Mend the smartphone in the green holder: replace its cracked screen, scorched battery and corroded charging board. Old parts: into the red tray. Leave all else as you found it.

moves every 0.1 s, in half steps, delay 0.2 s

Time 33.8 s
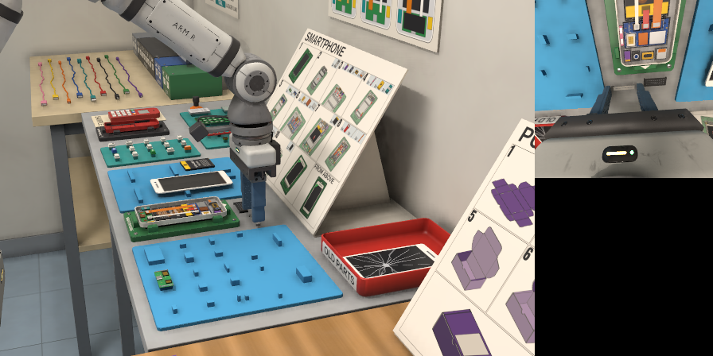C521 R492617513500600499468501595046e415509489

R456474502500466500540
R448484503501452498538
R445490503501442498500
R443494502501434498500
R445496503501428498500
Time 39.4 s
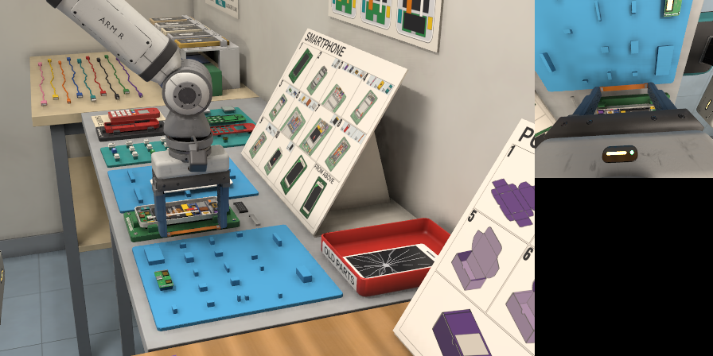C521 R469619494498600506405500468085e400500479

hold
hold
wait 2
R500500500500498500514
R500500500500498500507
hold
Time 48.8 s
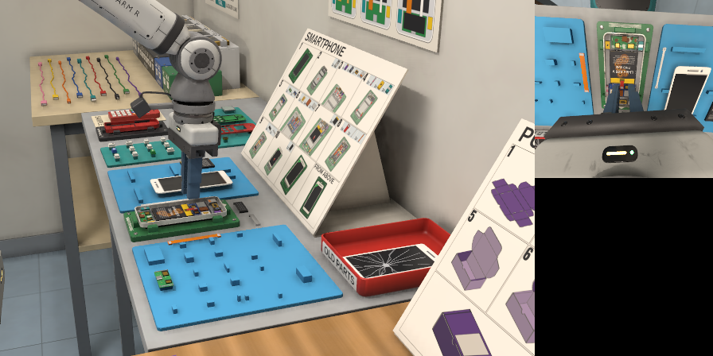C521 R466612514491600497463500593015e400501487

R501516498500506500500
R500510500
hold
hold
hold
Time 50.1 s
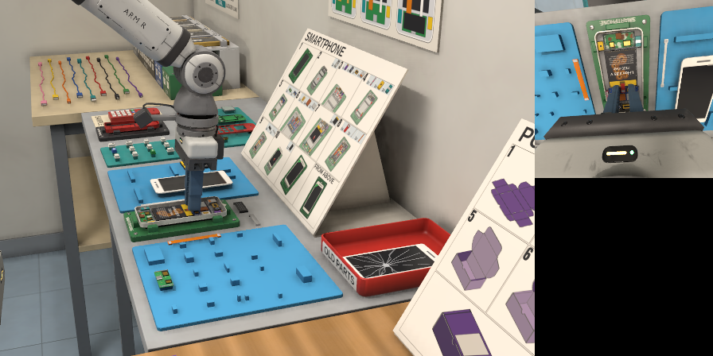C521 R467616514491600497468500595015e403502488

hold
R500500500500500500493
hold
hold
R500500500500500500497
hold
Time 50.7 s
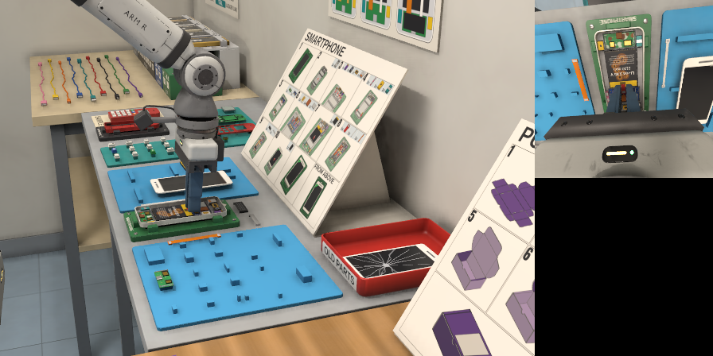C521 R467617513491600497468500595008e403502488

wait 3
R499498502
hold
R499498502
hold
hold
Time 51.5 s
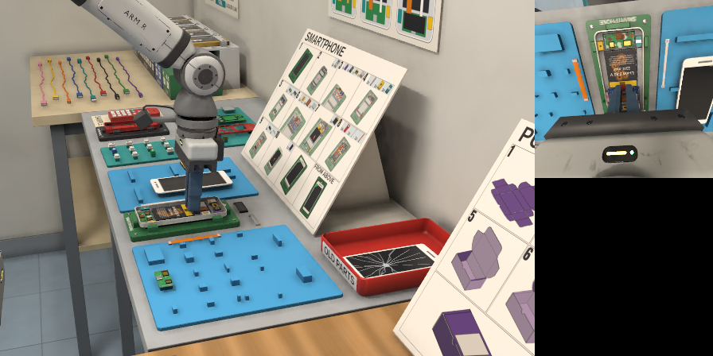C521 R466617514491600497468500595007e402502488

R499492502
R502484501
R513474506
R528468513
R552472526
R571482534
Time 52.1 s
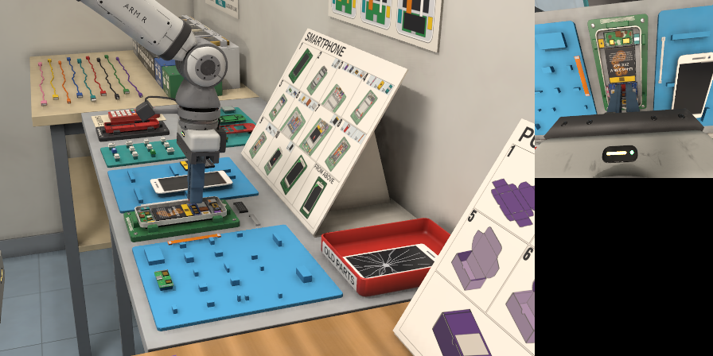C521 R469611515491600497468500595007e402502488

R583496539
R583508539
R571522534
R555536525
R530544515
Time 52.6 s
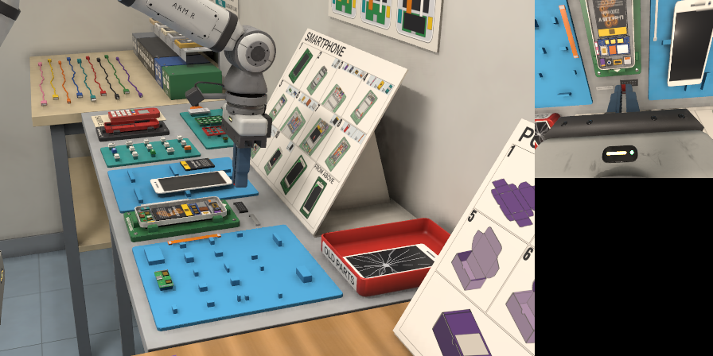C521 R490611525490599497468500595007e418512495

R509544505
R500532500
R498522499
R498512499
hold
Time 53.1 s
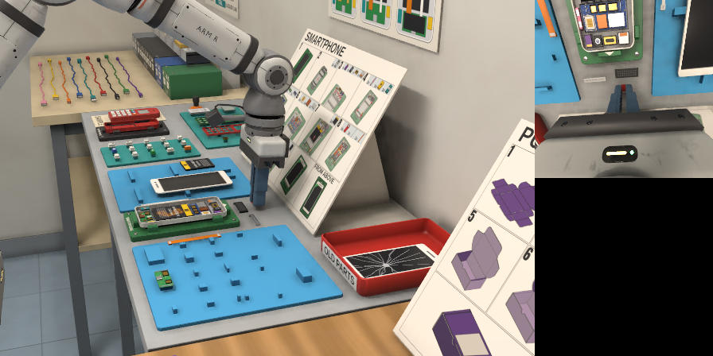C521 R494621527491599497468500595007e424517498

hold
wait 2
R500498500500500500508
hold
hold
R500500500
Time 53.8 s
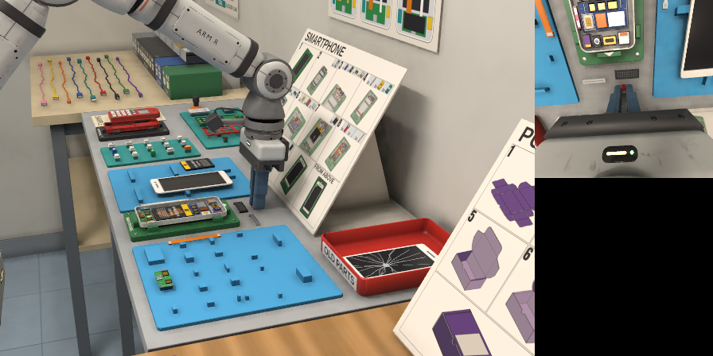C521 R494622526491600497468500595015e424517498

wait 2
R500484500
R498468499
R494456498501498498500
R485454493500494500540
R469462487498482499540
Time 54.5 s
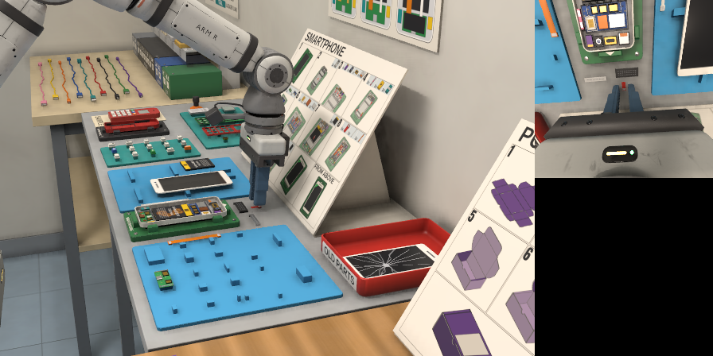C521 R493617526491600497468500595015e422514497

R456474481500466497540
R447484476501452498540
R447490473501442498537
R445494475503434497500
R444496476504428498500
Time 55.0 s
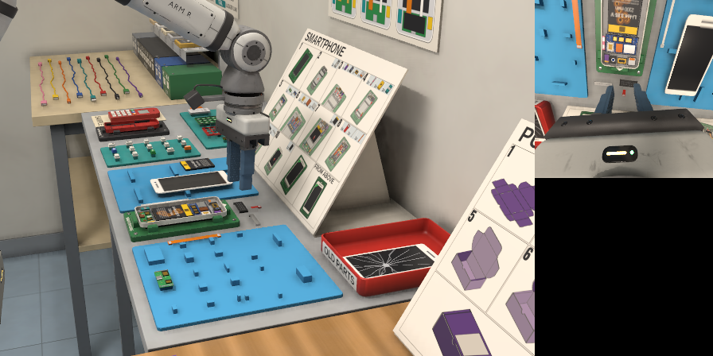C521 R483609522494600495442500581045e409506492

R447498476503424500500
R449502477503422500500
R450504478504424498500
R454504479504428498500
R460508482503434500500
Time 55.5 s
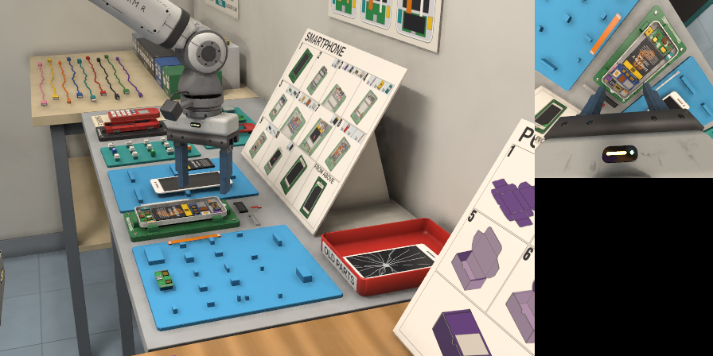C521 R469609515499600497403499525068e396499486

R466510487503444503500
R474512488502456501500
R479514490502470501500
R487518494502484501500
R497518497
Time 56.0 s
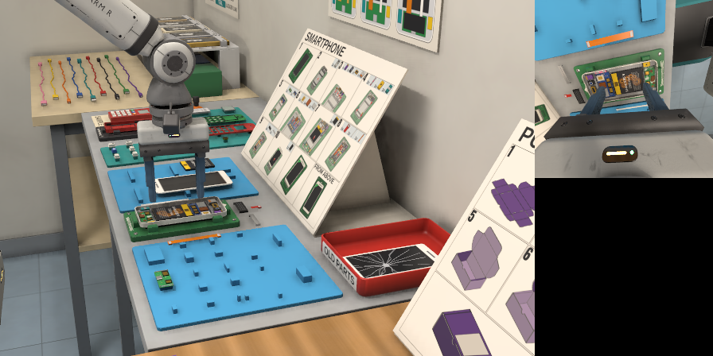C521 R459612511500600500404499473068e390497484

R500512500
hold
hold
hold
hold
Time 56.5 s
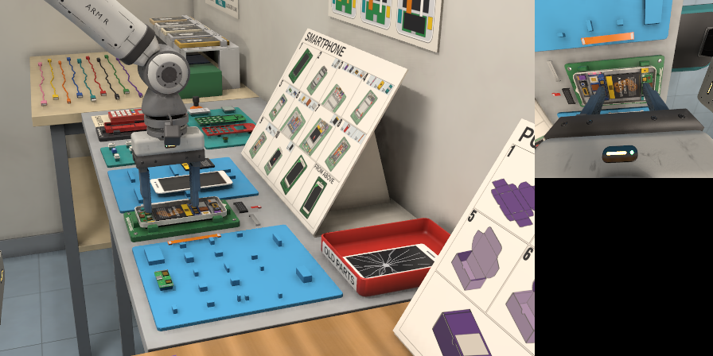C521 R458615511499600500405499469068e391498484

hold
hold
R501506498
R501510498498500499500
R501510498
R500508500
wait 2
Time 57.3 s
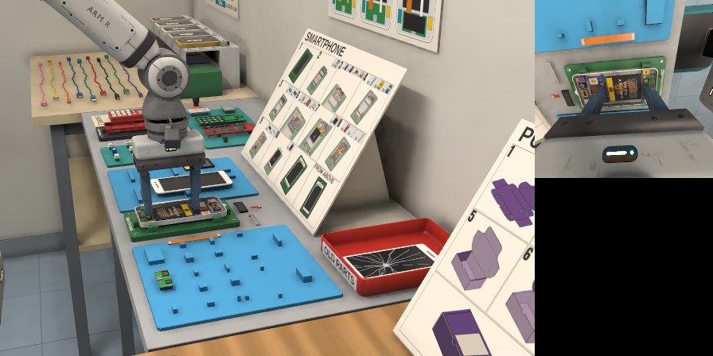C521 R458617511500600499405499469068e392498484

hold
R500500500500500500495
hold
hold
R500500500500500500495
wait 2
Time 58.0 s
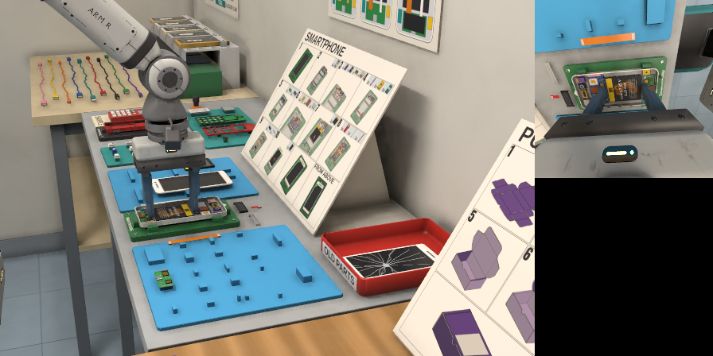C521 R458617511499600499405499469062e393498485

hold
R500500500500500500495
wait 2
R500492500
R501480498
R518468491
R541462480
R568466466
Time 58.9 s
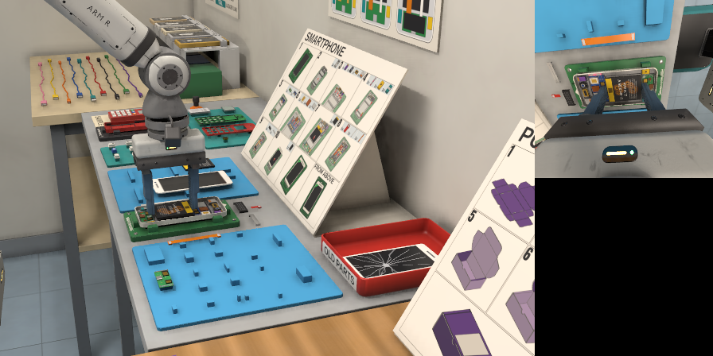C521 R459614510499600499405499469061e391498484

R587472456
R601478449
R608482447
R611488447
R611492447
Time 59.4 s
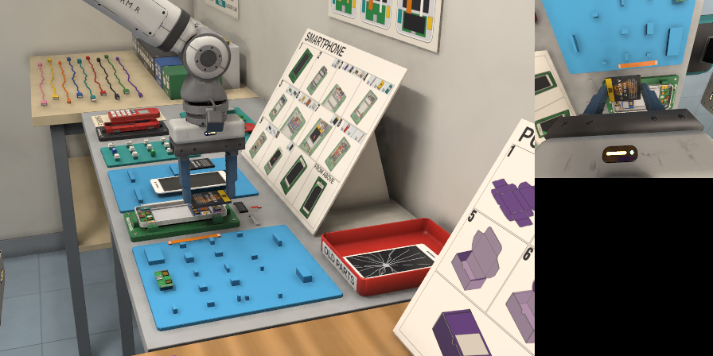C521 R481606499499600500405499469061e404502482

R609494446
R609498446
R609502446
R608504447
R601508452
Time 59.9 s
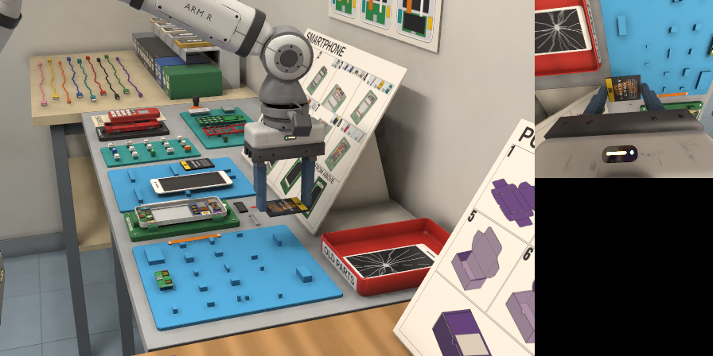C521 R511605485499600500405499469061e427515478

R589512457
R574516466
R557520473
R537524481498500499500
R522524490
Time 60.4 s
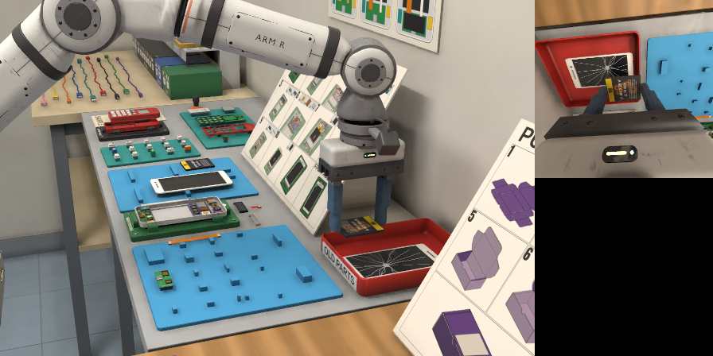C521 R535608473499600500405499468061e445533473

R508514497
hold
hold
hold
hold
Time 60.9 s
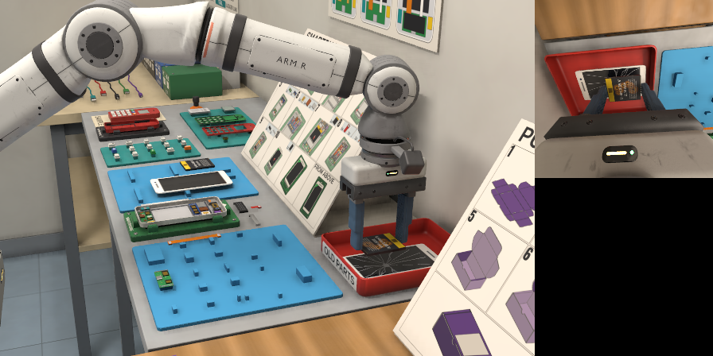C521 R539612471499600499405499469061e447537472

R499514502
R499530502
R499534502
R500526500
R498516499
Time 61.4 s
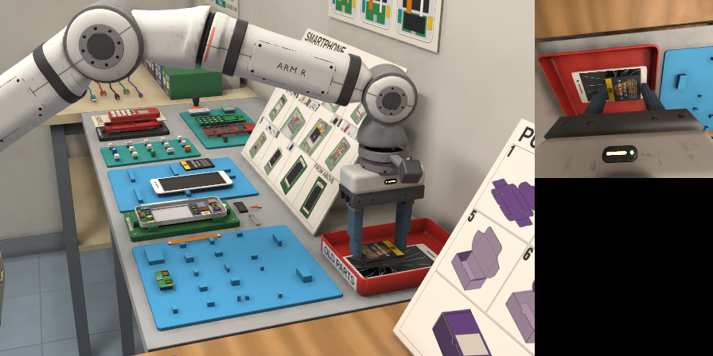C521 R539617471499600499405499468061e448538473

R498512499
hold
hold
hold
hold
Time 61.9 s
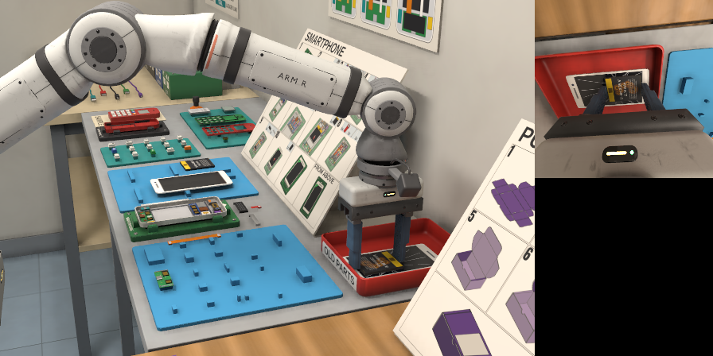C521 R539620471499600499405499468061e449538473

R500498500500500500514
R500498500500500500509
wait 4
R500480500
R496460502500502500460
R477446509501504498460
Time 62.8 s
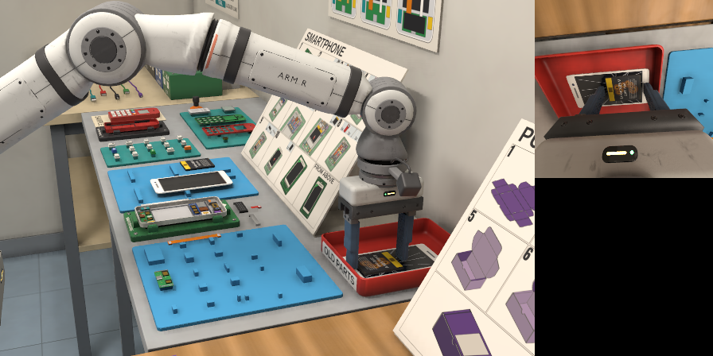C521 R539619471499600499405499468070e448538473

R453444518501506498460
R430454527502514501460
R413472534502524501460
R408484537502534501466
R404486539504542501500
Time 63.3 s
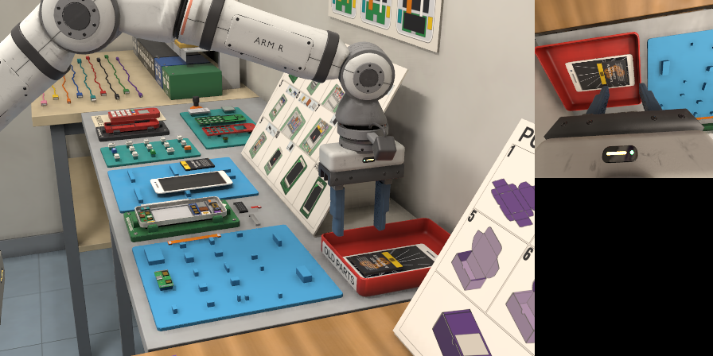C521 R527607476500600500403500477045e435522475

R405490537504548501500
R405494537504552501500
R404496539504556501500
R405498537506560500500
R405500537506560500500
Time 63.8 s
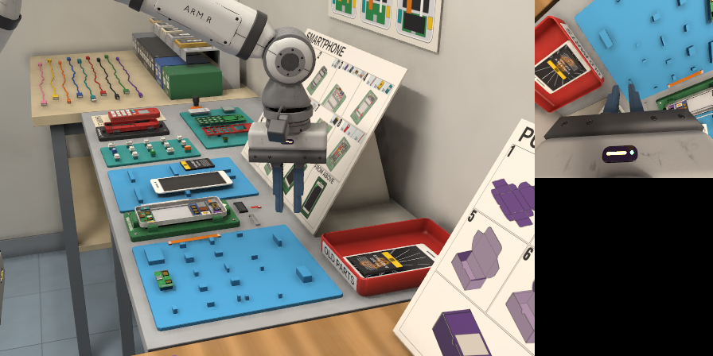C521 R501604486501600503402500520016e414506478

R405502537504560498500
R407504539504560498500
R407504539504558498500
R406508536504554498500
R408512534504550498500
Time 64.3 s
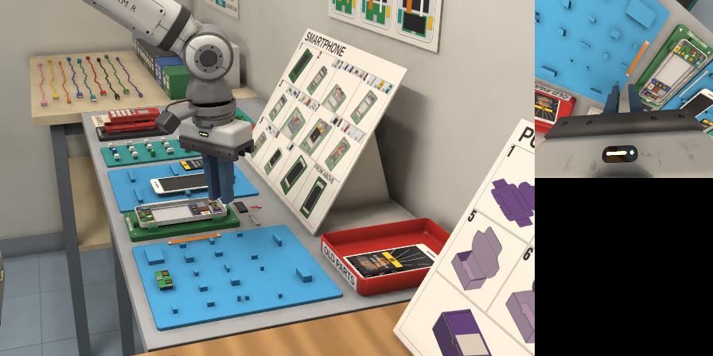C521 R475605497506600505428501570016e391497479

R415516532503544497500
R424520530501536498500
R440524525503528500500
R456528518503520500500
R477528509
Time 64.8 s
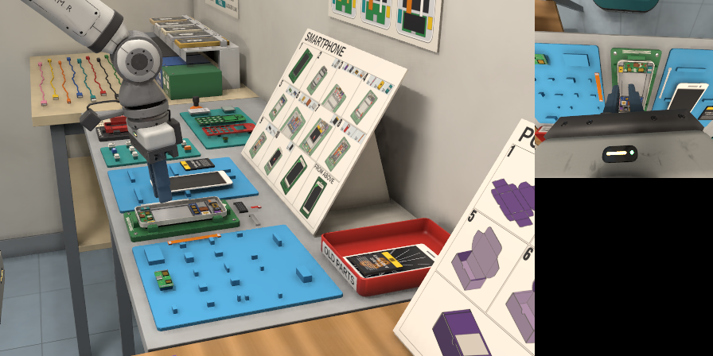C521 R453609506511599503462501593016e376494478

R492524503
R499514502
R500504500500500500500
hold
hold
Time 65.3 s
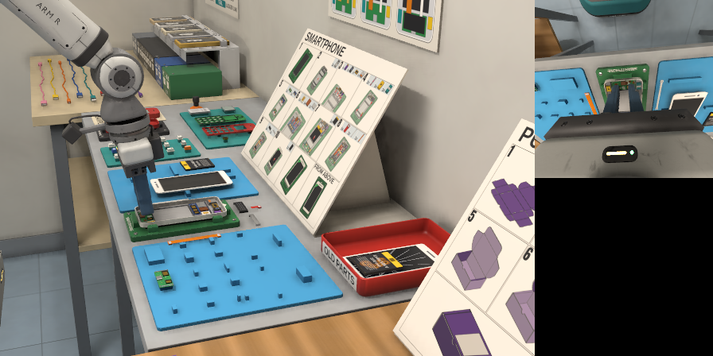C521 R448615507511599503468500595016e377495479

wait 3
R500504500499502502500
R498508499
R500510500
R500508500
hold
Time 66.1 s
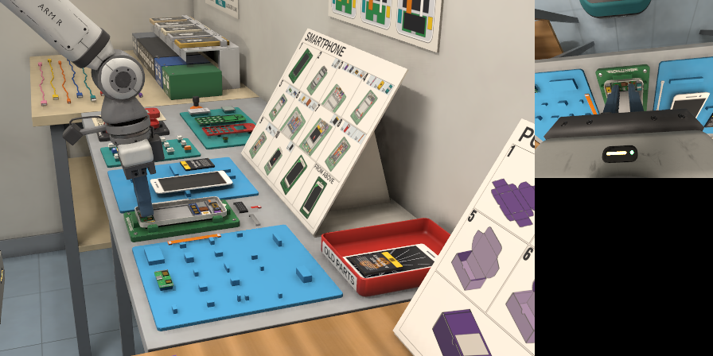C521 R448616507510599503469501595016e379495479

hold
R500500500502500501495
R500500500
R500500500500500500500
hold
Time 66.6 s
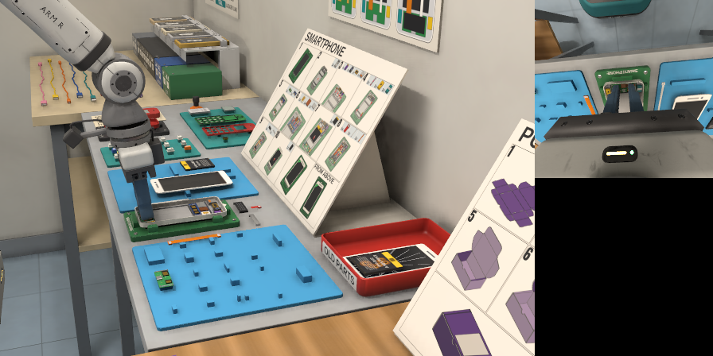C521 R448617507510599503469500595016e379495479

R500500500500500500497
hold
hold
R500500500500500500497
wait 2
R500488500
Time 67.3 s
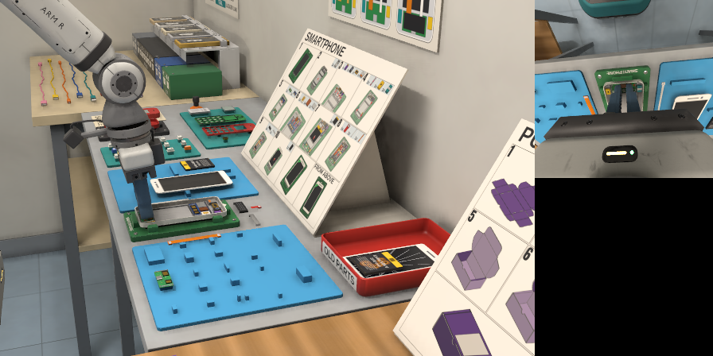C521 R448617507510599503469500595008e379495479

R503476497
R522466490
R550460482
R580464468
R603472459
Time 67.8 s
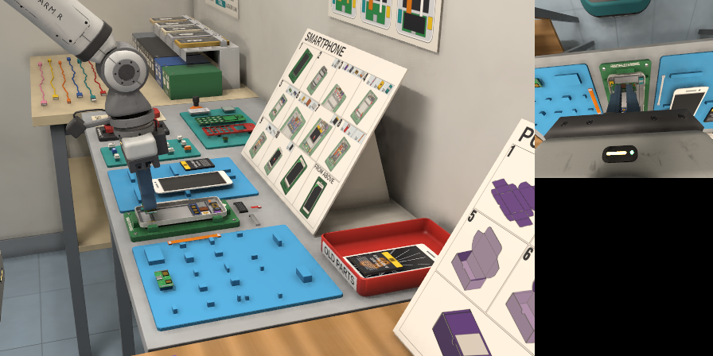C521 R453610505510599503469500595008e378495478

R616478454
R618484454
R620488452
R622492452
R621496454
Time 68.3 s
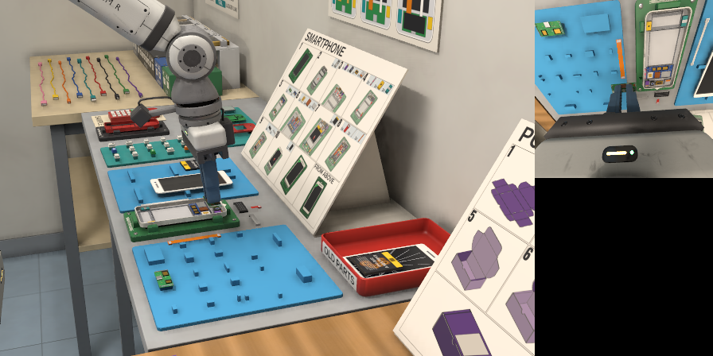C521 R484604493509599504469499595008e398500479

R620498452498500499500
R620502452
R620506452
R613510457
R603514462
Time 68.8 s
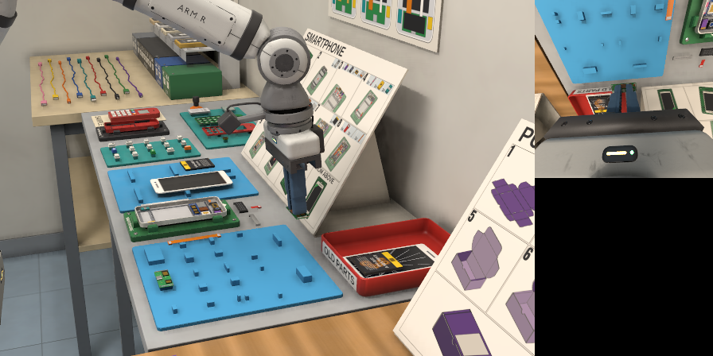C521 R516604480509600503469500595008e424513475

R585518468
R567522473
R543526484
R524526494
R510516498
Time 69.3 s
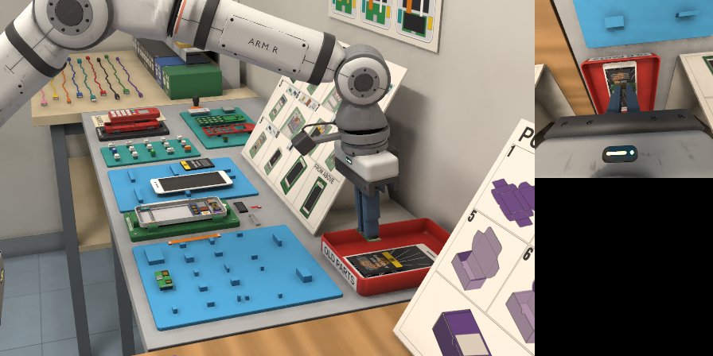C521 R537610472509600503469500595008e441529472

hold
hold
R500498500
hold
hold
R500512500
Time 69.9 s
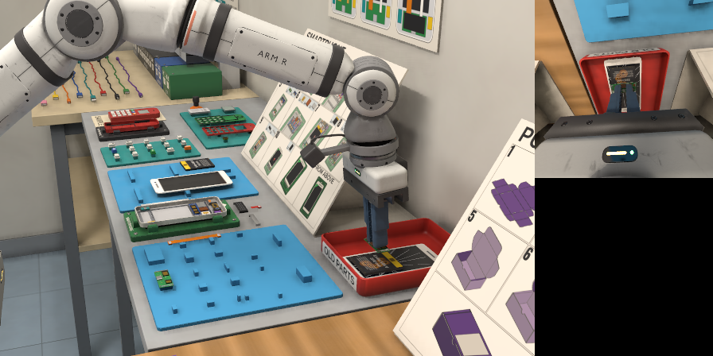C521 R539612471510599503469500595008e443530472

R503526500
R503528500
R500524500
R498516499
R500510500
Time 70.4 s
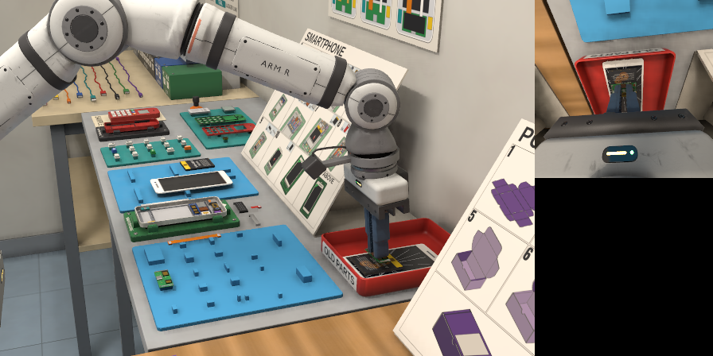C521 R539617471510599503469500595008e444532472

hold
R500500500
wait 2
R500498500500498500509
hold
R500500500500500500500
hold
